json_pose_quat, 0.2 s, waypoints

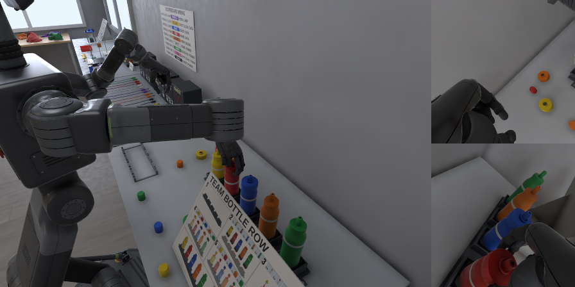R 459 -276 161, 0 1 -100, -22 -97 0, 47, tips 15 15 124, 25 78 125, 5 78 125, -9 41 57, -21 41 52. L 452 118 351, 0 0 -100, -91 42 0, 8, tips 15 -30 125, 15 -63 126, 6 -43 75, -10 -40 66, -22 -39 59. Base. Camera -64 -742 732, 57 60 -56, 72 -69 -1
{"right": {"position": [0.459, -0.276, 0.161], "rotation": [0.002, -0.994, 0.112, 0.002], "gripper": 0.047, "thumb": [0.015, 0.015, 0.124], "index": [0.025, 0.078, 0.125], "middle": [0.005, 0.078, 0.125], "ring": [-0.009, 0.041, 0.057], "little": [-0.021, 0.041, 0.052]}, "left": {"position": [0.452, 0.118, 0.351], "rotation": [0.000, 0.537, -0.844, 0.000], "gripper": 0.008, "thumb": [0.015, -0.030, 0.125], "index": [0.015, -0.063, 0.126], "middle": [0.006, -0.043, 0.075], "ring": [-0.010, -0.040, 0.066], "little": [-0.022, -0.039, 0.059]}, "base": [0.000, 0.000, 0.000]}

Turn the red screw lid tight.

{"right": {"rotation": [-0.002, -0.931, 0.366, 0.001], "gripper": 0.032, "thumb": [0.020, 0.055, 0.112], "index": [0.022, 0.057, 0.121], "middle": [0.005, 0.058, 0.119], "ring": [-0.010, 0.042, 0.057]}, "left": {"rotation": [0.001, 0.537, -0.844, 0.000], "index": [0.016, -0.063, 0.126], "middle": [0.006, -0.043, 0.074], "little": [-0.021, -0.039, 0.060]}}
